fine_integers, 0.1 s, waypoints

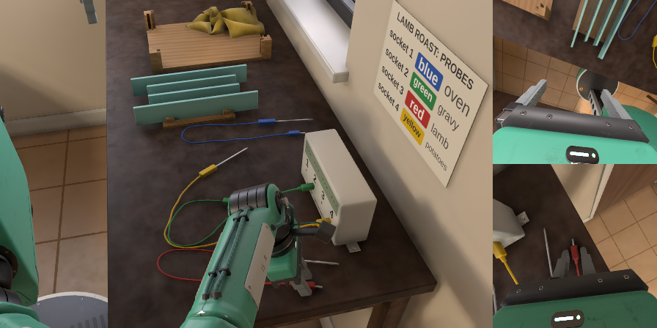R 588 -315 17, 37 -21 -91, -49 -87 0, 23. L 372 382 288, 0 0 -100, 0 -100 0, 110. Camera 311 -709 748, 28 68 -68, 92 -39 0
58830,-31497,1700,28667,-7504,6395,2290,37226,38247,28762,31406,6,-36,11000

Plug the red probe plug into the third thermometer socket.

58869,-31440,1777,28741,-7285,6398,0,37260,38302,28732,31399,59,-36,11000
